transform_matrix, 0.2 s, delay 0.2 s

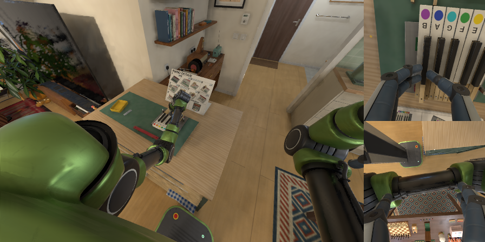R 270 -206 1447, 0 0 -100, 100 0 0, 126, tips 0 -75 146, 12 74 147, -12 74 147. L 635 400 974, 1 -5 -100, -2 100 -5, 7, tips 0 12 144, 12 -12 146, -12 -12 145. Base. Head 30 48. Camera 103 40 1663, 58 33 -75, 50 -87 0
right matrix: 0.000 1.000 -0.002 0.270 1.000 0.000 -0.001 -0.206 -0.001 -0.002 -1.000 1.447; gripper: 0.126; thumb: 0.000 -0.075 0.146; index: 0.012 0.074 0.147; middle: -0.012 0.074 0.147
left matrix: -1.000 -0.016 0.006 0.635 -0.016 0.999 -0.047 0.400 -0.005 -0.047 -0.999 0.974; gripper: 0.007; thumb: 0.000 0.012 0.144; index: 0.012 -0.012 0.146; middle: -0.012 -0.012 0.145
base: 0.000 0.000 0.000
head: 0.523 0.838

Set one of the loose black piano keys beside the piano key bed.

right matrix: 0.000 1.000 -0.002 0.270 1.000 0.000 0.000 -0.206 0.000 -0.002 -1.000 1.447
left matrix: -1.000 -0.008 0.005 0.638 -0.008 0.999 -0.047 0.387 -0.005 -0.047 -0.999 1.002; gripper: 0.000; thumb: 0.000 0.009 0.142; index: 0.012 -0.008 0.144; middle: -0.012 -0.010 0.144
